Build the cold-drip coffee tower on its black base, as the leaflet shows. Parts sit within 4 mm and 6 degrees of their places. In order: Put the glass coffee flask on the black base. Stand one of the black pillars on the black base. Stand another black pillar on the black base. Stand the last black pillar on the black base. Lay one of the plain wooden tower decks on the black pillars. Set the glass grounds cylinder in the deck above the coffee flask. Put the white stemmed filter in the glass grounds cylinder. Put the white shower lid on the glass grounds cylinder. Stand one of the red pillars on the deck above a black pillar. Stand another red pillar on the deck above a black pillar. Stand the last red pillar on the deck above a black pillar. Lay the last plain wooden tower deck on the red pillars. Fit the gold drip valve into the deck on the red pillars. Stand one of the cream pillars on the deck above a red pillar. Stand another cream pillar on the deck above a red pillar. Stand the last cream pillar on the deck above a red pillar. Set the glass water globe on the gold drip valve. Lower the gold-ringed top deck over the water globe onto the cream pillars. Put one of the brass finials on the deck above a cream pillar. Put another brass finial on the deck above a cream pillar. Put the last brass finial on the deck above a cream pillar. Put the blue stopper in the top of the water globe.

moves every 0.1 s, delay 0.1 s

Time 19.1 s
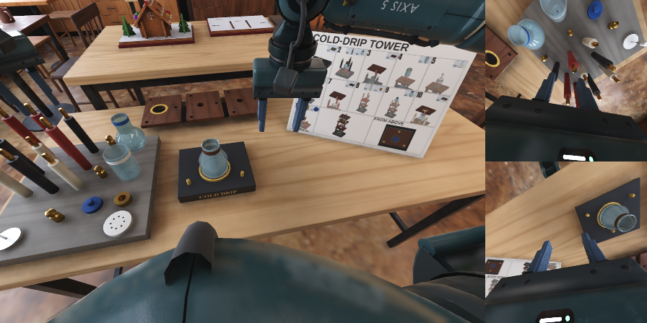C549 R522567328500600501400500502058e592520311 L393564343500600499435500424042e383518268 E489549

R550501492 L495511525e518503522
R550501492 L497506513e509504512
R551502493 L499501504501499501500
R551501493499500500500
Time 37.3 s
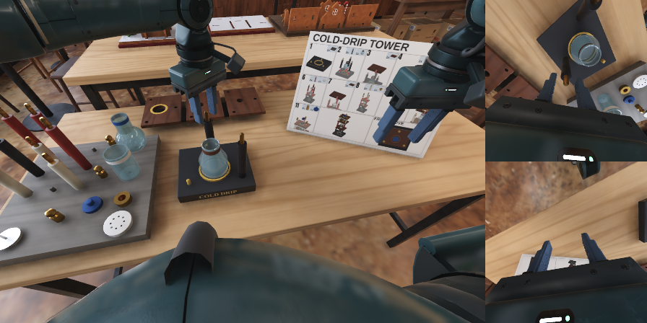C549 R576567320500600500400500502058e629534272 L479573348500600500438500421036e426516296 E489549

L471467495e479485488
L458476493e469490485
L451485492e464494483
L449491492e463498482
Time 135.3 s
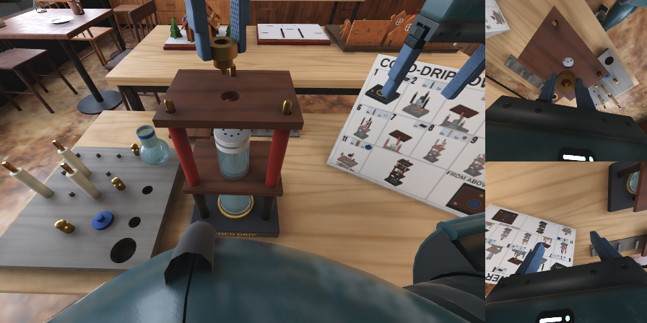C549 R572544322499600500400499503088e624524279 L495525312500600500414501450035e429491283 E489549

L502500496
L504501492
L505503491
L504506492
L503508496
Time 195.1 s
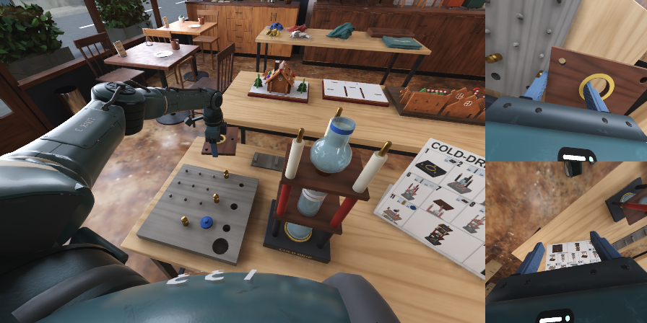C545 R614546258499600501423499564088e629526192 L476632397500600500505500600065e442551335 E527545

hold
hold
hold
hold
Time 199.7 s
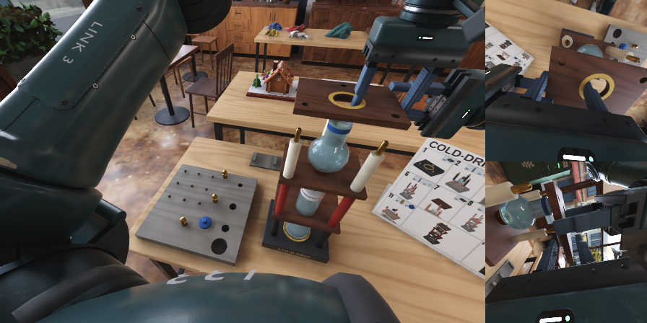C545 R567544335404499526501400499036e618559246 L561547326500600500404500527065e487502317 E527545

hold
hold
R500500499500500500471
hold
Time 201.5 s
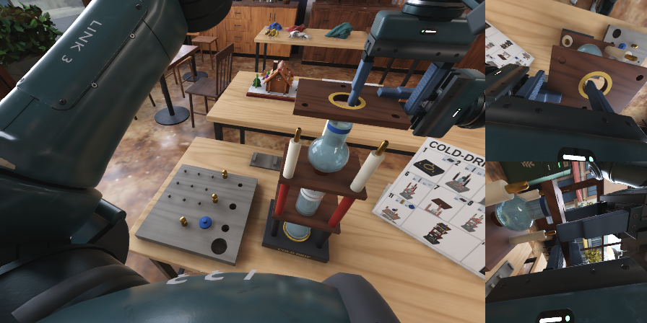C545 R565544335404500527500400499012e617561247 L561544326500600499404500527080e488502316 E527545

L500479500
L500489499
hold
hold
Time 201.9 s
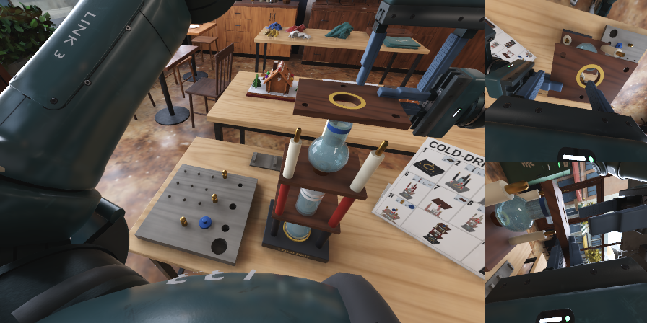C545 R565544335404499527500400499012e617561247 L561535326500600499404500527080e489499314 E527545

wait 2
R497501492
R493503484500499501500
R494507485 L500500500
R497511491
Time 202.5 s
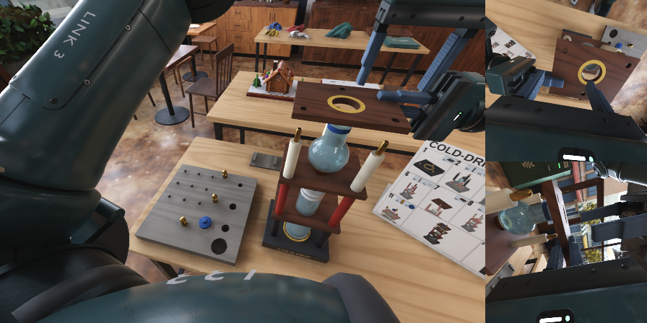C545 R563545332404499526500400499012e619562244 L561536326500600499404500527080e489499314 E527545

R499509497
hold
hold
hold
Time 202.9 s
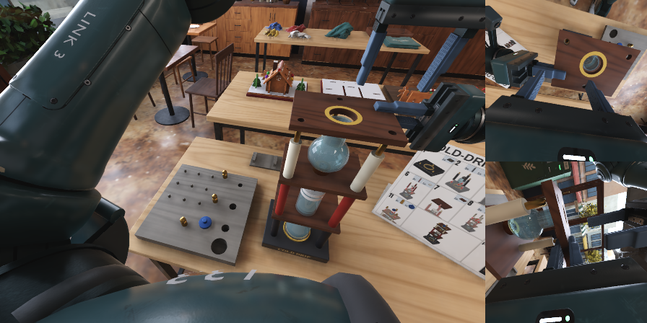C545 R562548330403499526501400499012e619565242 L561536326500600499404500527080e489499314 E527545

hold
R500500500
R500502499
R499504499500501501500
R500505500e498508498
R500505500e497508500
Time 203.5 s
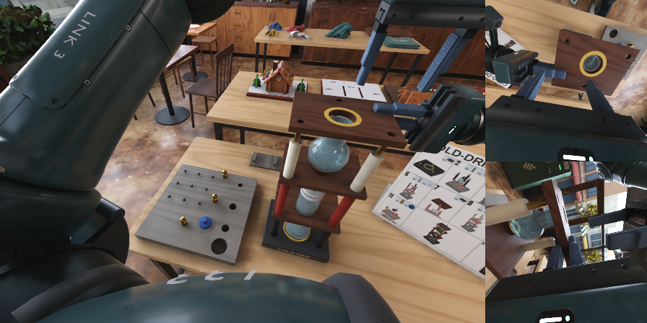C545 R562549330404499526501400499012e619565242 L561536326500600499404500527080e489499314 E527545

R500506500e497506500
R500505500e498505500
R500505500e498505500
R500506500e498506500
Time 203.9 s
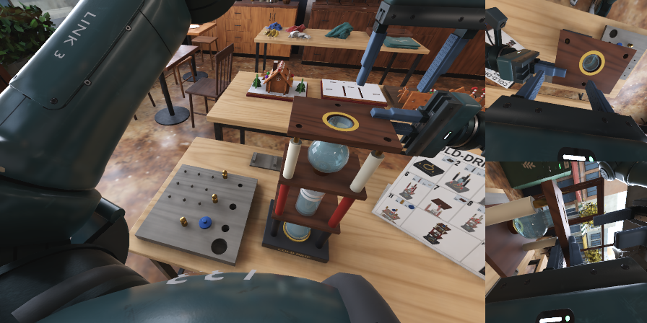C545 R562551330404499527501400499012e618568242 L561536326500600499404500527080e489499314 E527545

R500505500e497506500
R500505500
R500505499
R499506499
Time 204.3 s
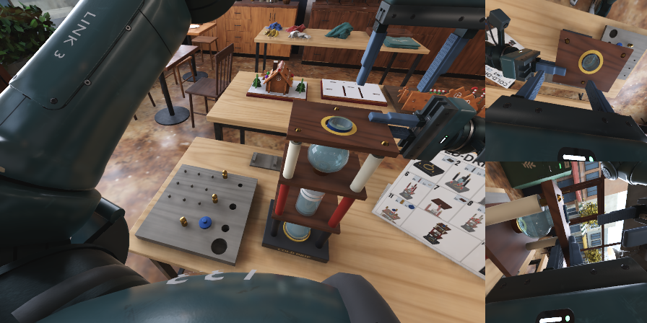C545 R562554330404499527501400499012e617570241 L561536326500600499404500527080e489499314 E527545

R499505500
R500505500
R500505500
hold
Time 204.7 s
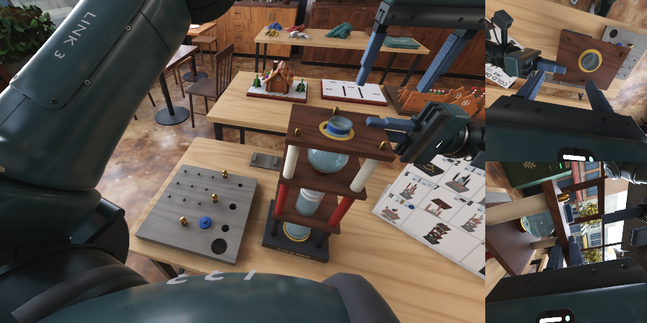C545 R562557330404499527501400499012e617571241 L561536326500600499404500527080e489499314 E527545

hold
R500502500500500500518
hold
hold
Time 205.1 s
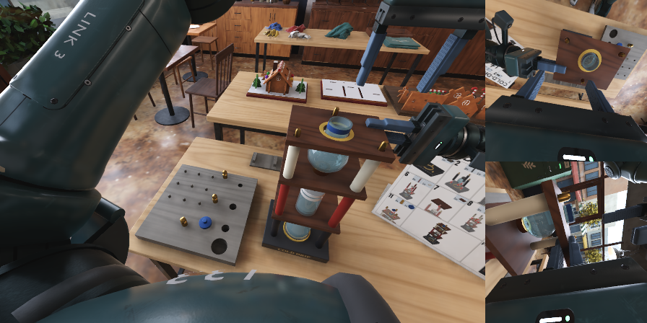C545 R562557330404498527502400500013e617572241 L561536326500600499404500527080e489499314 E527545

hold
R501499500 L500500501500500500460
R508499498 L497504509500500500460
R517500495 L492511518500500500460
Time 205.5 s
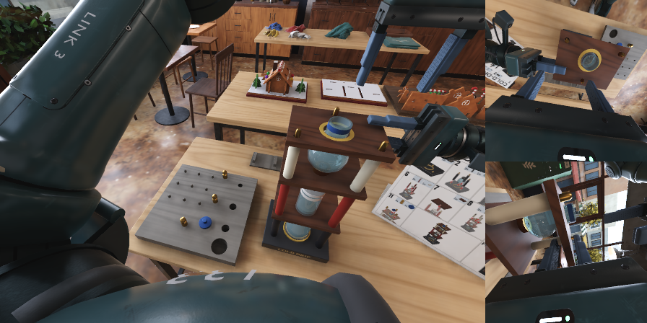C545 R562557330404498527502400500030e617572241 L561536327500600499404500527079e489499314 E527545

R525501492500500499500 L487519529500500500466
R530501488500500498500 L483526535e485511516
R529502477498500493500 L480532538e482513517
R526505467496500487500 L478534536
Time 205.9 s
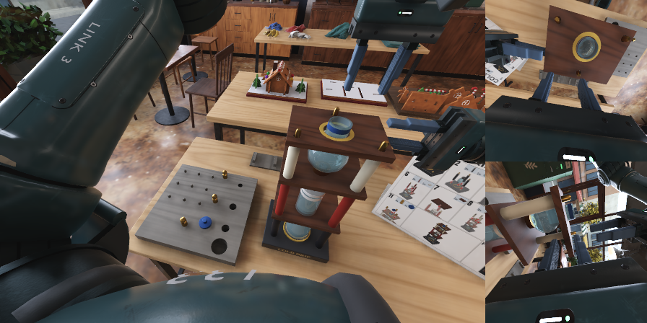C545 R572557326404500527500400499030e619570237 L556543338500600499404500527043e485503319 E527545

R521506464496499484500 L476535534
R518506466496499483500 L474535532
R515506470495500482500 L472536530
R514506473495500482500 L471536527
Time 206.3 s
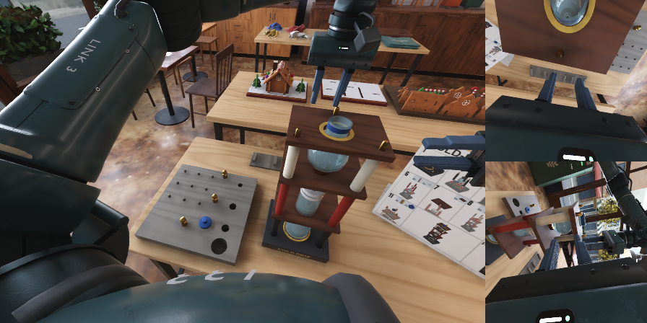C545 R581559312406522526479402505030e626564225 L546558353500600499404500527036e476510327 E527545

R514506474495500482500 L469536524e474514512
R514506475495500482500 L467537521e472512510
R514505476495499482500 L464537516
R514505477495499483500 L463538512
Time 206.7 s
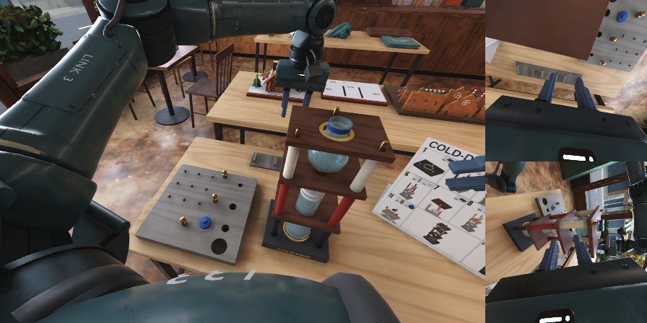C545 R587562301416548524454412513030e630556215 L533574363500600499404500527036e464517332 E527545

R514505478495500483500 L462538508
R514505477495500482500 L462538503
R514504477495499482500 L463538499500501500500e467512501
R514504477495499482500 L463538496
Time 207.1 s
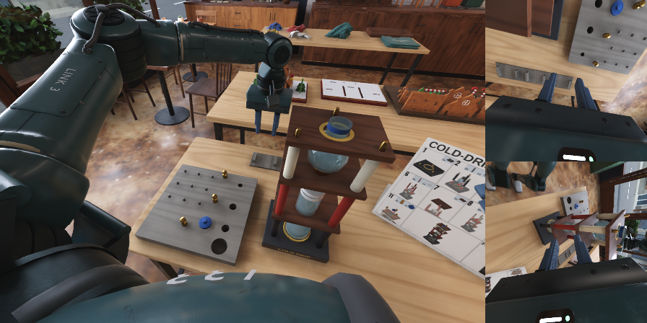C545 R593564291431570520433428519030e631551209 L517590367500600500404500527036e450524335 E527545

R515504477495500482500 L464539492
R515504476496500482500 L464540490
R515503475495500483500 L465539488
R516503474495500483500e500489485 L467539486e475513495
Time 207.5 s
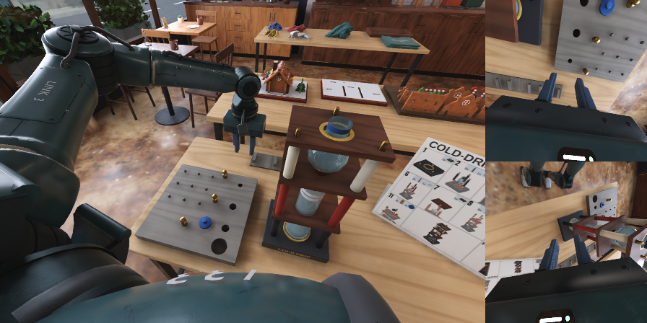C545 R599566281452587514416450523030e632546203 L501607364500600500404500527036e436530335 E527545

R517503473495500482500 L469541484e477512494
R518503471495499482500 L470541483e480513494
R519503468495499482500 L470542482499500500500e479517493
R521502466495500483500 L472540483
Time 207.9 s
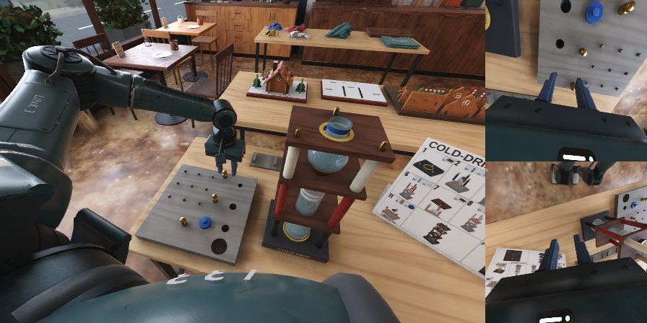C545 R607567269476597507407475526030e631543196 L487625358500600500404500527036e425536332 E527545

R519501468496500486500 L478534486e484521492
R515501474497500490500 L485525489e490516495
R509501485498500495500 L492514494
R503500494499500498500
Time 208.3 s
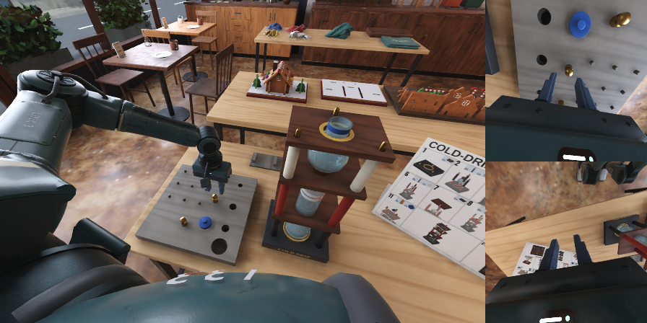C545 R614568256497600501404497527030e629540186 L478640352500600499404500527036e419544329 E527545

R500500499
hold
L500500500
hold
hold
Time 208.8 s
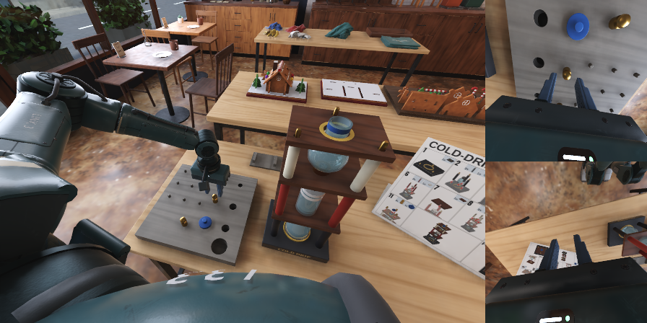C545 R615568254499600501404499527030e629540185 L477641351500600499404500527036e418544329 E527545

L499507502
L499516503
L499523502
L500524501
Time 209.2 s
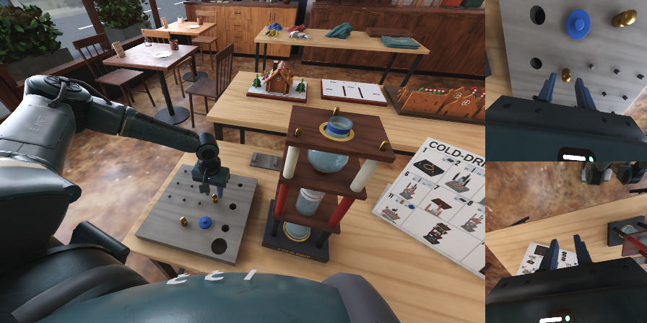C545 R615568254499600501404499527030e629540185 L477645352500600499404500527036e420546330 E527545

L500520500
L500514500
L500507500
L500502500
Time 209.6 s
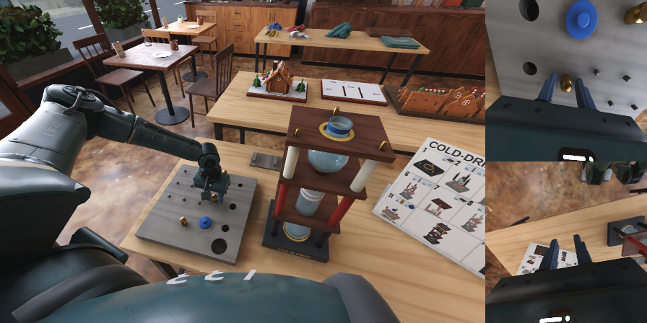C545 R615568254499600501404499527030e629540185 L477653352500600499404500527036e423550331 E527545

hold
L500500500500500500478
hold
hold
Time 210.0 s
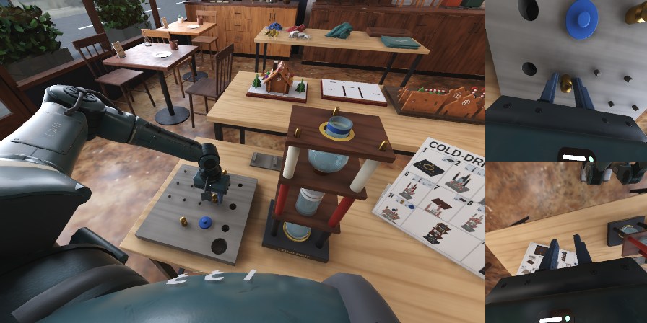C545 R615568254499600501404499527030e629540185 L477653352500600499404500527027e423551331 E527545

hold
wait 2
L500498500500500500496
L500489499
L501477497
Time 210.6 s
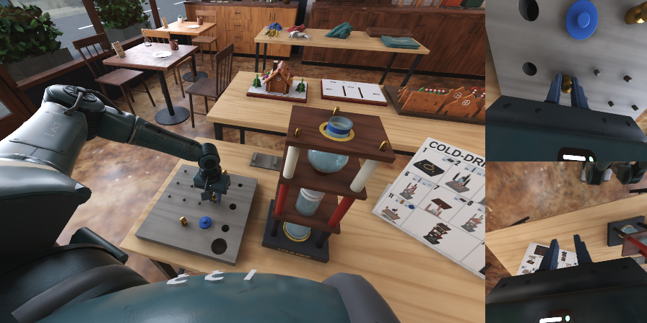C545 R615568254499600501404499527030e629540185 L477652352500600499404500527018e423550331 E527545

L503465490e487480496
L505457481
L507454475
L509455472
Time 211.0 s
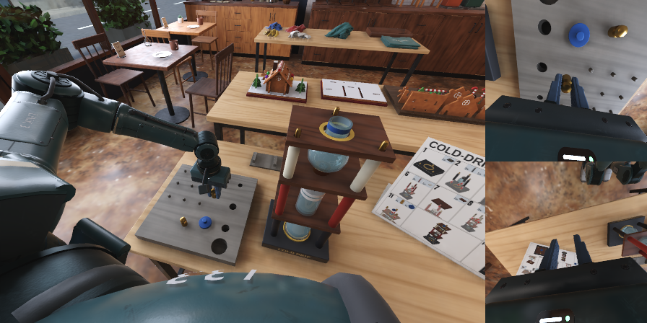C545 R615568254499600501404499527030e629540185 L478637346500600500404500527018e417544329 E527545

L510457471
L512458470e496483497
L513459469
L515459468
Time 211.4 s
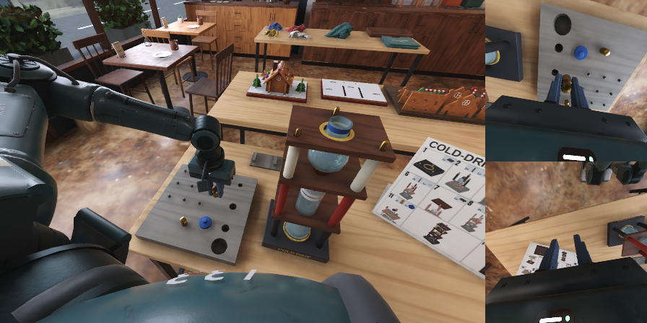C545 R615568254499600501404499527030e629540185 L483618334500600500404500527018e413537326 E527545

L517460468
L519461469
L521461471
L524462472e525477508
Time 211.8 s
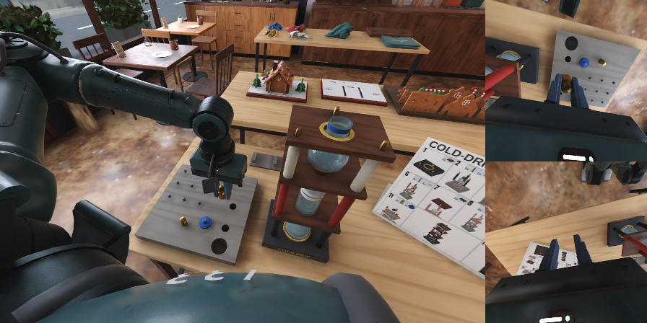C545 R615568254499600501404499527030e629540185 L490601320500600500404500527018e416530327 E527545

L527462473e532472507
L529463475
L532464479
L535464482
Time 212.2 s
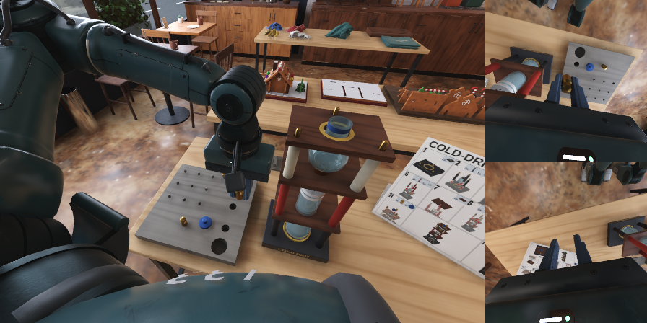C545 R615568254499600501404499527030e629540185 L502584309500600500404500527018e429519330 E527545

L538465486
L540466490
L542467495
L543468499e539481492
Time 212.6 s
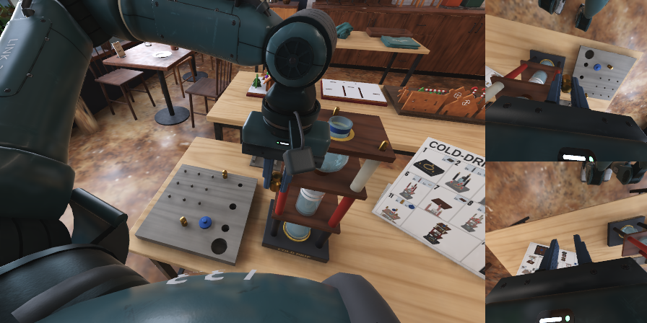C545 R615568254499600501404499527030e629540185 L518569303500600499404500527018e446510330 E527545

L543469503
L544470507
L545472511501499499500
L545474513
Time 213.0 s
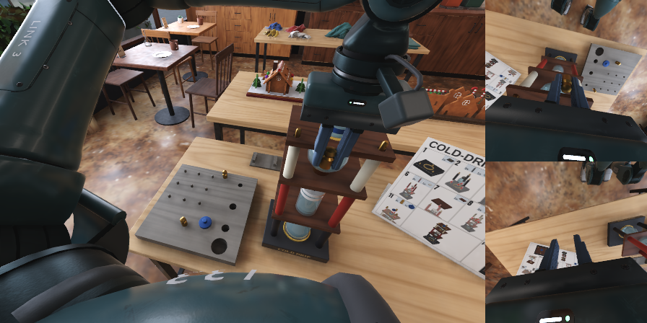C545 R615568254499600501404499527030e629540185 L537556305500600499404500528018e463503327 E527545

L545477516501500500500
L544481518
L537487517
L526493514
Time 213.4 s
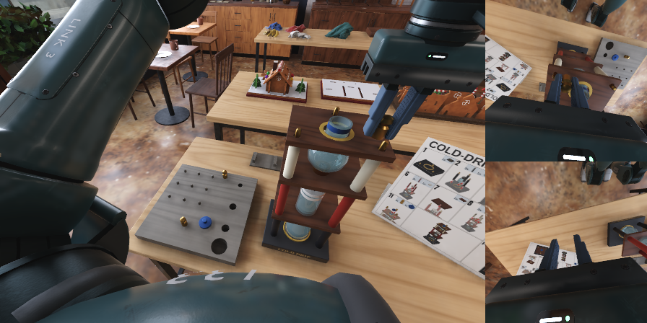C545 R615568254499600501404499527030e628540185 L556547311499600499404500527018e480502321 E527545

L513497509
hold
hold
hold
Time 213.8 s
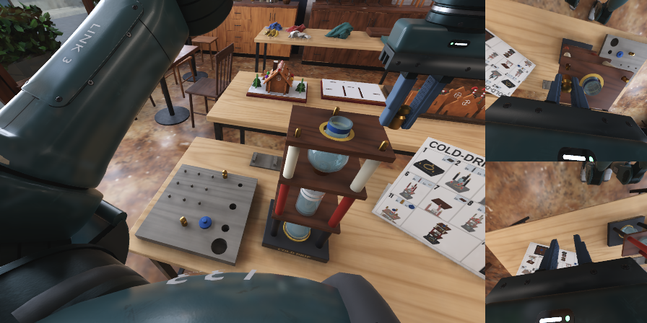C545 R615568254499600501404499527030e629540185 L561545314500600499404500527018e487503318 E527545

hold
L499503495e497498500
L497507491e496497501
L497510493
L499512497
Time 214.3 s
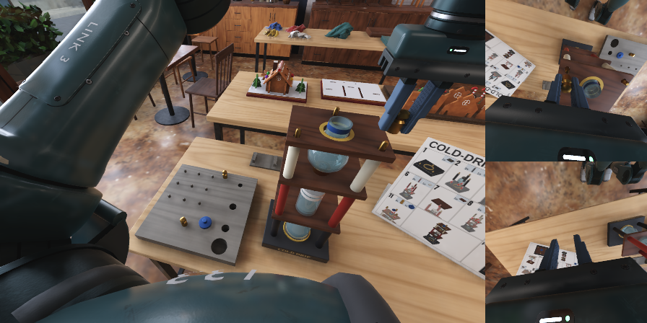C545 R615568254499600501404499527030e629540185 L560547312500600500404500527018e486503318 E527545

L500513500
L500513500
R500500500 L501513499
L501512500
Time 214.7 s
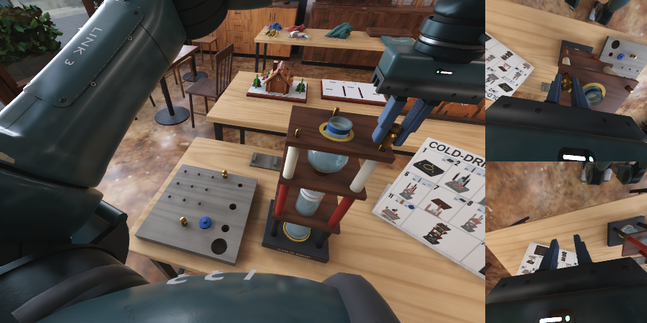C545 R615568254499600501404499527030e628540185 L560553312500600499404500527018e486505320 E527545

L500508500
L500503500
hold
hold
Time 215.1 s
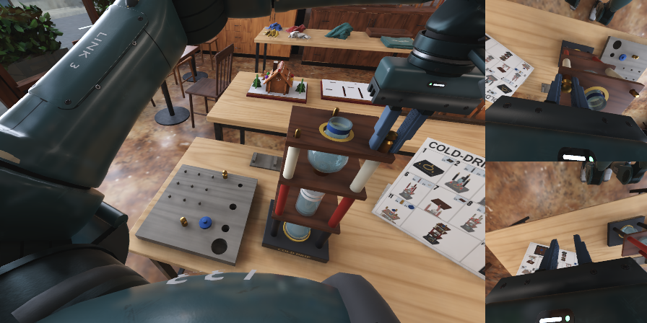C545 R615568254499600501404499527030e629540185 L560555312500600499404500527018e486506321 E527545

hold
L500500500
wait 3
L500500500500500500514
hold
hold
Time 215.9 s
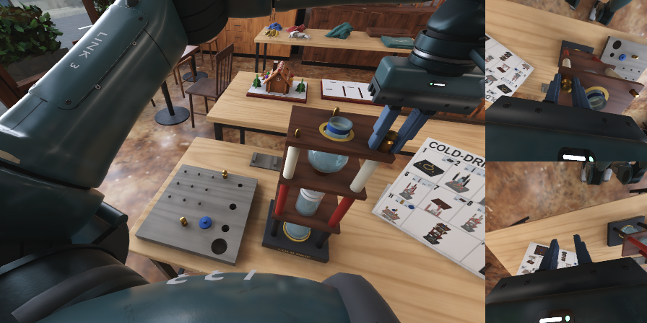C545 R615568254499600501404499527030e629540185 L560555311500600499404500527026e486506320 E527545

hold
L500497500
L500490500
L500481500
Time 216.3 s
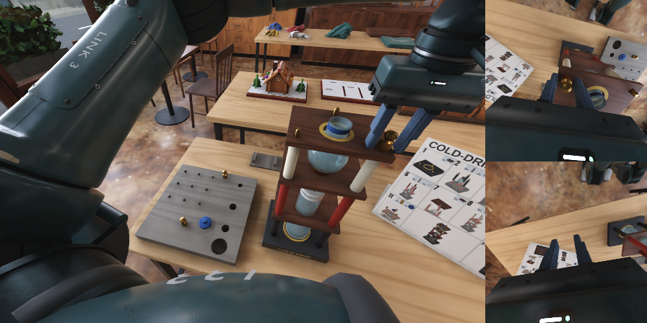C545 R615568254499600501404499527030e629540185 L560554311500600499404500527032e486506320 E527545

L500471501
L495467505500500500504
L485471513
L475481523e476492507
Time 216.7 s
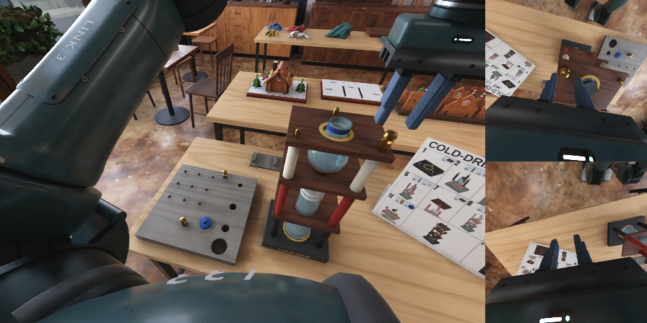C545 R615568254499600501404499527030e628540185 L558542313500600499404500527036e486502318 E527545

L467493531e468497513
L462503535e463504516
L461510535e462509517
L462515534e462511515
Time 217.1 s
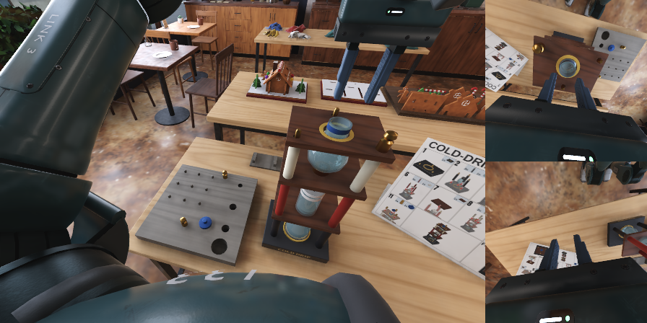C545 R615568254499600501404499527030e629540185 L544540326500600499404500527036e473501323 E527545

L463519534
L463521533
L464523533
L465525532
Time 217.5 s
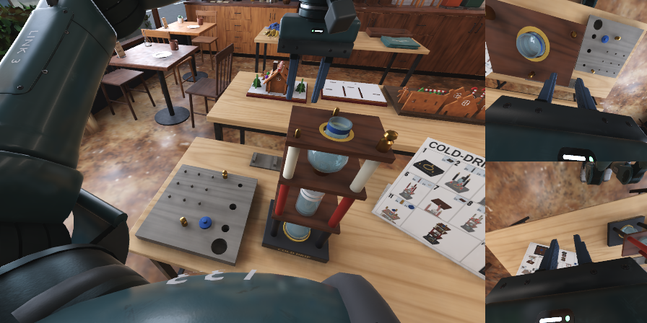C545 R615568254499600501404499527030e629540185 L528548341500600499404500527036e457507329 E527545

L466527531e470515505
L467528530
L468530529
L469533528
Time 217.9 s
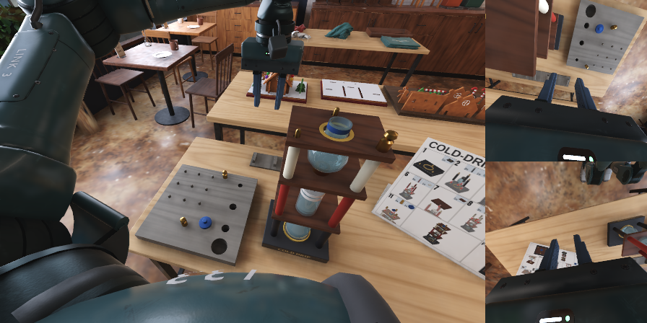C545 R615568254499600501404499527030e629540185 L514560354500600499404500527036e444514332 E527545

L470535527
L471536526
L472537526e483517500
L473539524e487514500
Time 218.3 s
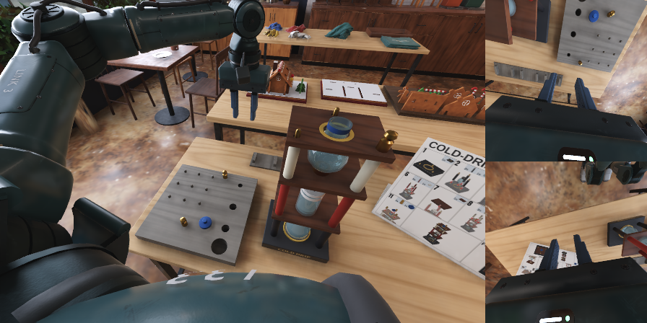C545 R615568254499600501404499527030e629540185 L501575366500600499404500527036e435523333 E527545

L475541522
L478544520
L480545518
L482547516500501500500
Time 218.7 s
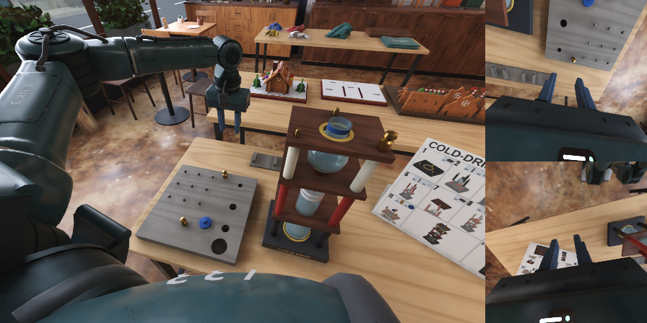C545 R615568254499600501404499527030e629540185 L491594375500600499404500527036e430530333 E527545

L485549513
L489551510e504518502
L493552507
L496552504
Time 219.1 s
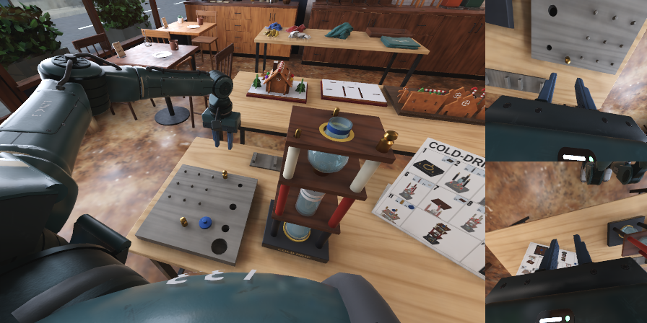C545 R615568254499600501404499527030e629540185 L485615380500600499404500528036e430539334 E527545

L499553501
L500548500
L500537500
L500525500
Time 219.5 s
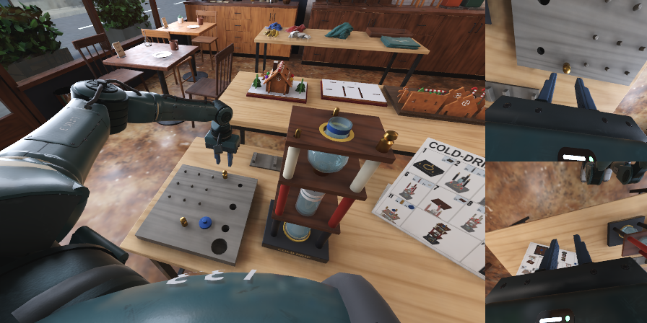C545 R615568254499600501404499527030e629540185 L484637381500600499404500527036e434550334 E527545

L501512500
hold
hold
hold
hold
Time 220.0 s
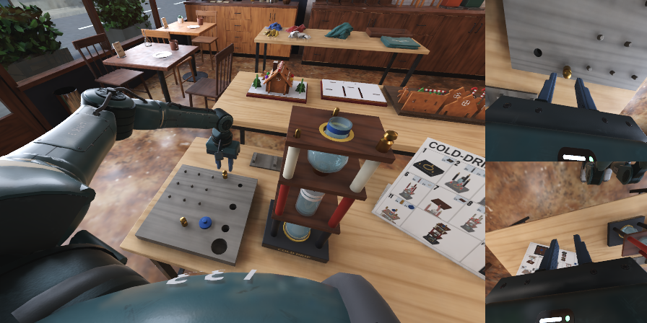C545 R615568254499600501404499527030e629540185 L485641381500600500404500527036e436553334 E527545

L499507500e502500500
L499515500
L499522500
L500524499
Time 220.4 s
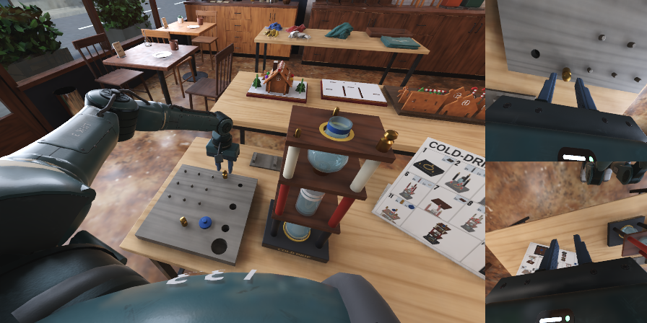C545 R615568254499600501404499527030e629540185 L484645381500600499404500527036e437554334 E527545

L500520500
L500513500
L500507500
hold
